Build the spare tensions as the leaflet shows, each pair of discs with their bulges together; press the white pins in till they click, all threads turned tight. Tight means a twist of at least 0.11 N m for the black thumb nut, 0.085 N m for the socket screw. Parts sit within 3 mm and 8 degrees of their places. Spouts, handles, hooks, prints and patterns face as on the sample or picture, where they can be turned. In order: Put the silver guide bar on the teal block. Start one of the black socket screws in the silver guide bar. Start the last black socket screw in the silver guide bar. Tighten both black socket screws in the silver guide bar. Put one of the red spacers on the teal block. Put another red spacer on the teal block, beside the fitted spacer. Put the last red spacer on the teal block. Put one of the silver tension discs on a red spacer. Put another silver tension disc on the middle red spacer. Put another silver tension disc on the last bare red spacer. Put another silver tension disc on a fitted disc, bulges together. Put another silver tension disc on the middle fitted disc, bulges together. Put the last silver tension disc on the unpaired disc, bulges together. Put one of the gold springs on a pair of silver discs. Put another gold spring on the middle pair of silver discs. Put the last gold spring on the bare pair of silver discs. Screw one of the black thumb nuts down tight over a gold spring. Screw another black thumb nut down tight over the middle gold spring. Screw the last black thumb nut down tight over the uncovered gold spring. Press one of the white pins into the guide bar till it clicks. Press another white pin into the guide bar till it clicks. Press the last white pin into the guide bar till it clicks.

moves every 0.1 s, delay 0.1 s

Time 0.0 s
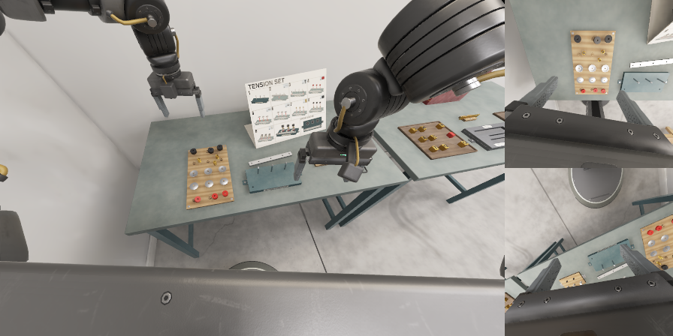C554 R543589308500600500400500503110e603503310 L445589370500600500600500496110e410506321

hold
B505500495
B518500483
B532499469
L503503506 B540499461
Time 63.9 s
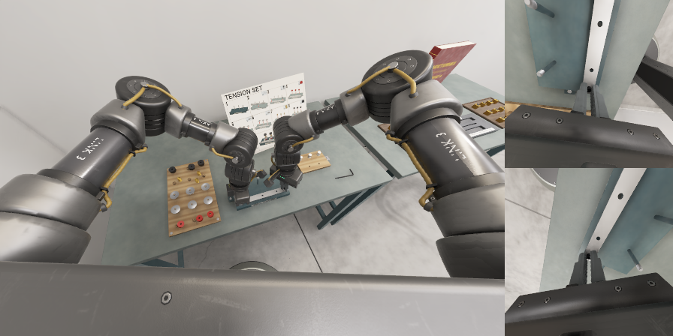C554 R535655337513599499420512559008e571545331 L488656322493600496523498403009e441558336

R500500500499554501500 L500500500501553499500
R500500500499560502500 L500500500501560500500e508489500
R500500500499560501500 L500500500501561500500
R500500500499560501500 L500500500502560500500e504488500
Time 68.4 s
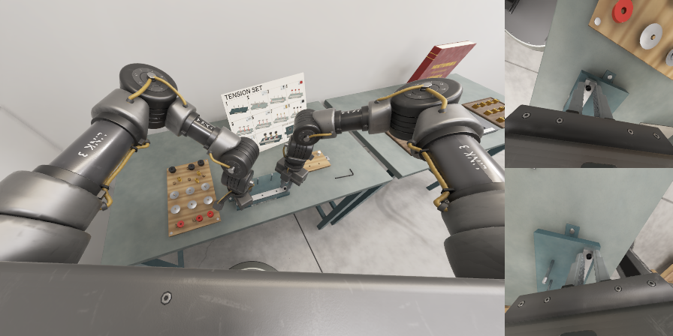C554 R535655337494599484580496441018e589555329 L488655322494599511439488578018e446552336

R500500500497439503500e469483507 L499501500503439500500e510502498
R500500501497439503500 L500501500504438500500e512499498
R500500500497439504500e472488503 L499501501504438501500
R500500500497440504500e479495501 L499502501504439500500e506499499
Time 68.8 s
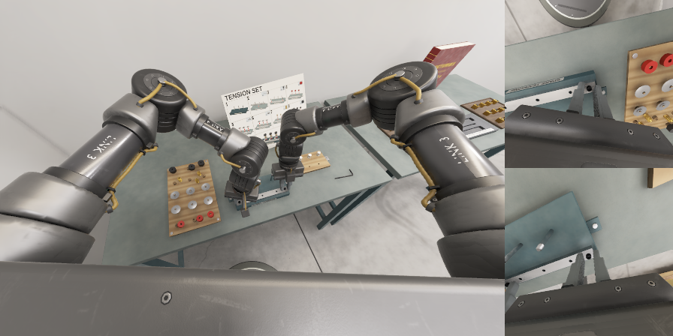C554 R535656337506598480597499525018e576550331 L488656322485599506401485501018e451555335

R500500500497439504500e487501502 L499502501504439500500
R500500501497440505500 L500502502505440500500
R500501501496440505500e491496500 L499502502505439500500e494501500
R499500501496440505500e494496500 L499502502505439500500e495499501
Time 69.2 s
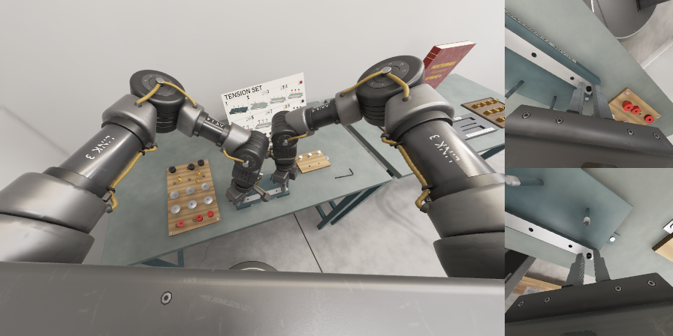C554 R535655337515598485542507590018e569547332 L489655322484599498437488424017e450555335

R499500500496439506500e500497500 L498502502505439500500
R500500500496440506500e505497500 L499501501505439500500
R500500501496440506500e509497500 L499501500504452500500
R500500500496440506500e512498500 L499501500503476500500
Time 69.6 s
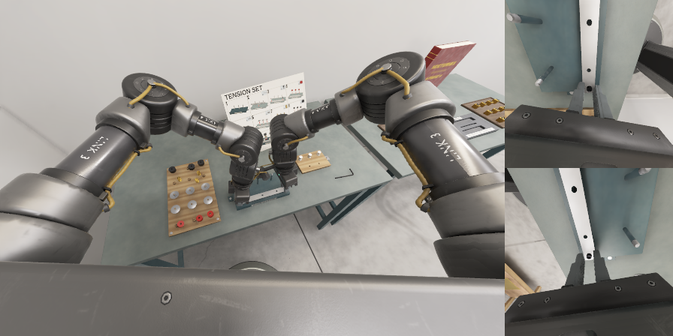C554 R535655337516599494457512590018e569546331 L488655322488599493518495402018e445556336

R501500500497453505500 L500500499
R501500499499476503500
R500500500500493501500
hold
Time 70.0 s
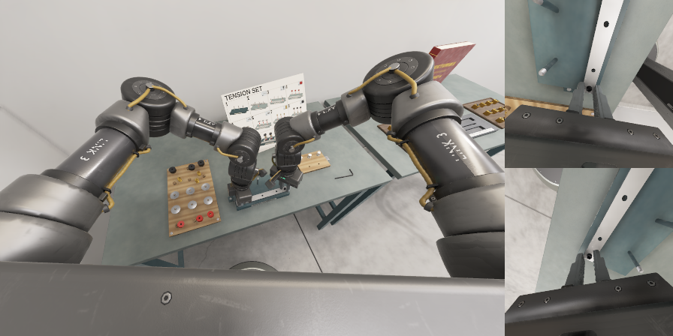C554 R535656337512599499417510554018e572546331 L488656322489599493529497404018e443558336

hold
hold
R500500500500500500482 L500500500500500500483
hold
hold
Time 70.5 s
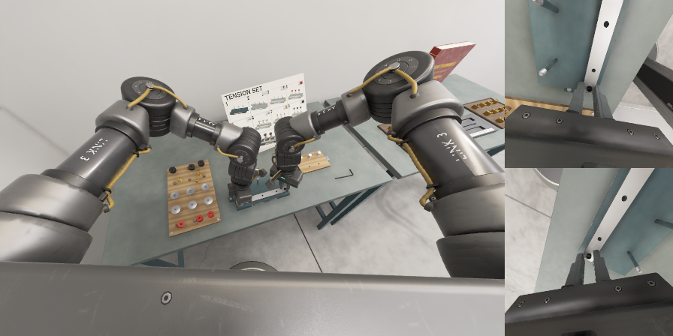C554 R535655337512599499417511554018e572546331 L488656322489599493529497404018e444558336

hold
hold
hold
R500500500499504500500 L500500501500504500500
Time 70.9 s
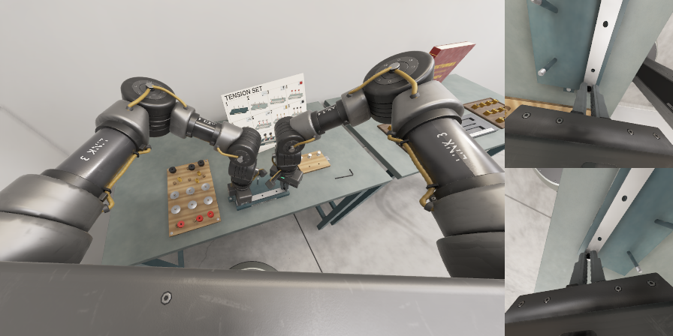C554 R535655337512599499416510554008e572546331 L488656322489599493529496404009e444558336

R500500500499525500500 L500500501501523499500
R500500500499547501500 L500500501502545499500
R500500500499558502500 L500500501502556499500e511488500
R500500500499560502500 L500500501503558499500
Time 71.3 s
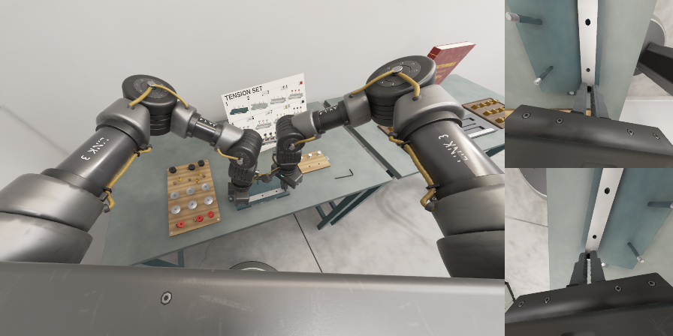C554 R535655337510599494440511579008e575548331 L489656322489599497497497400009e446557336

R500500500499561502500e525514497 L500500501504559499500
R500500500498561501500 L500500501504559499500
R500500500497561501500 L500500501504558500500
R500500500497561502500 L500500501504558500500e493493501
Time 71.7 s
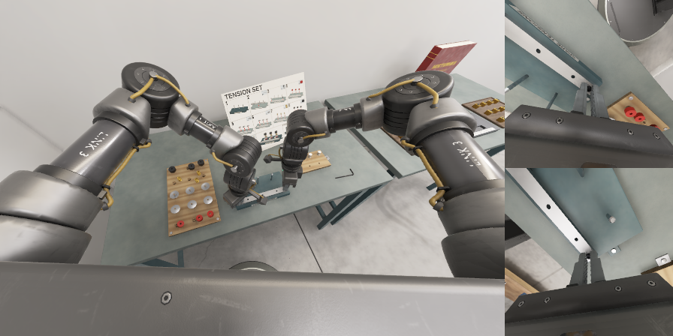C554 R535655337499599489523511597008e585554330 L488655322494599510423502436009e447551336

R500500500496560503500 L500500501505557500500
R500500500496561503500 L500500501506558500500
R500500500495561502500 L500500501507558500500e483497502
R500500500494561502500 L500500501507559500500
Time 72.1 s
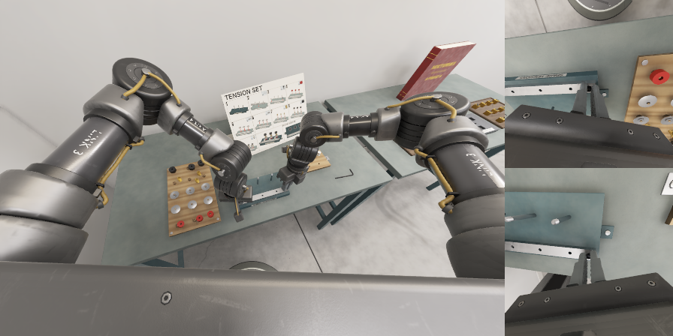C554 R535655337486599491589517543008e598562326 L488656322505598517401503515009e443550336

R500500500494561502500e519513490 L500501501507559501500
R500500500494561502500 L500501501507554501500
R500500500493560503500 L500501501505534501500
R500500500493557503500 L500501500503514501500
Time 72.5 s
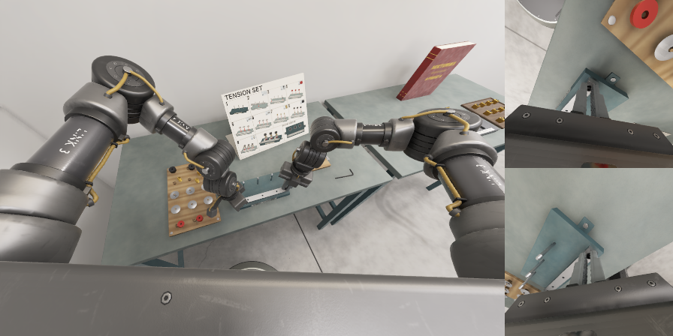C554 R535655337479598500589520458008e605568322 L488655322519597515444498583009e433549336

R500500500496537502500e505505497
R500501499498514501500
hold
hold
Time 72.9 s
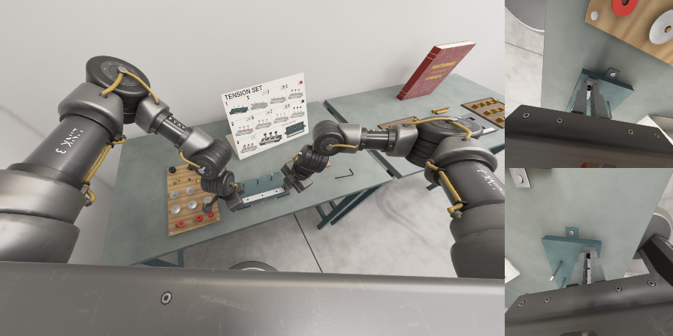C554 R535655337478597507553518417008e607570320 L488655322520597516455495589009e432549336

L500501500499513500500e484509500
L500501500500526500500
L500502500500532500500
L500502500500533500500
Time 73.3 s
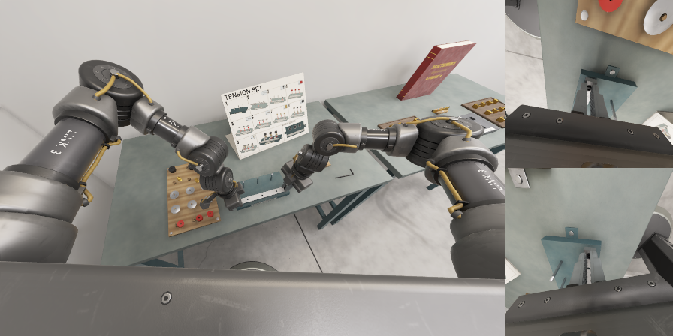C554 R535655337478597506553517417008e607570320 L488655322523597511472496596008e426551336

L500502501500533500500
L500502501500533500500
L500502501501533500500e497501500
L500502501501533500500e498505500
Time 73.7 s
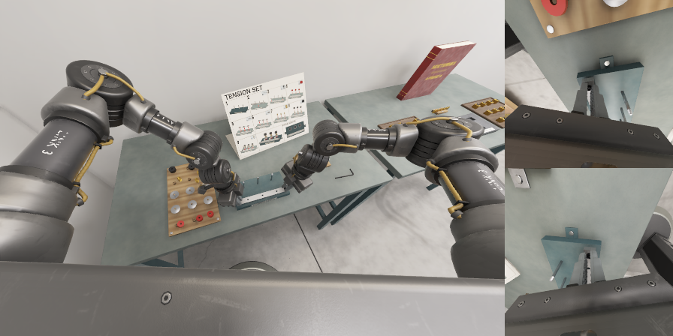C554 R535655337478597506553517417008e607570320 L488655322526597499519496598008e422550335

L500502501501533500500
L500502501501533500500
L500502501501533500500
L500502501500532501500
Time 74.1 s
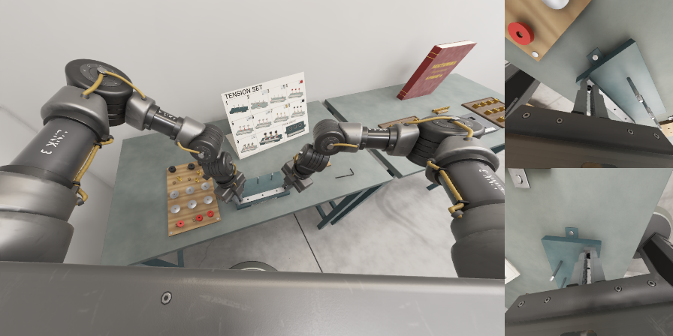C554 R535654337478597506553517417008e608570320 L488654322523597487563496578008e423550336

L500502501500533501500
R500500500500500500500 L500500500500493500500
hold
hold
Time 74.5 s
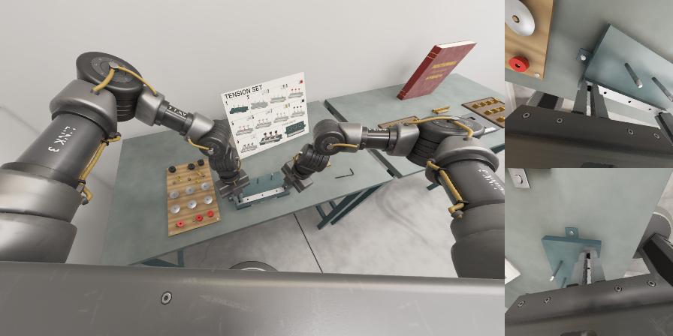C554 R535654337477597506553518417008e607570320 L488654322517597481582497558008e427548336

hold
L501500500500500500500
R500500500500503500500
R500500500500515500500
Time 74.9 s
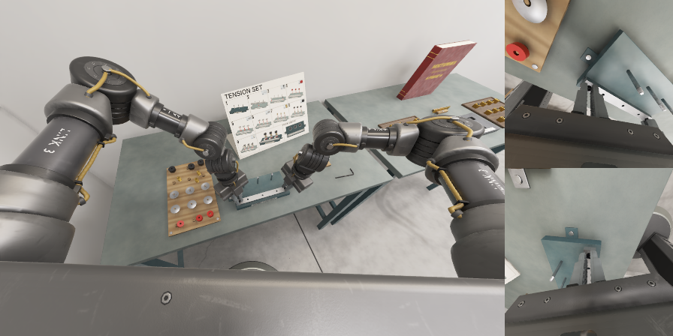C554 R535654337478597506553517417008e607570320 L488654322520597483575496566008e425549336

R500500500500528500500
R500500500501534500500
R500500500501535500500
R500500500500535500500e488495507
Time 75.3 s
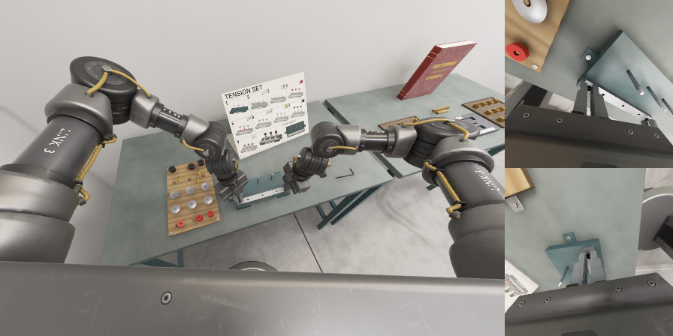C554 R535654337482597513522517404008e606572320 L488654322520597483575496566008e425549336

R500500500500536500500e483487511
R500500500500535500500e479484512
R500500500500535500500e473479513
R500500500500535500500e472477513
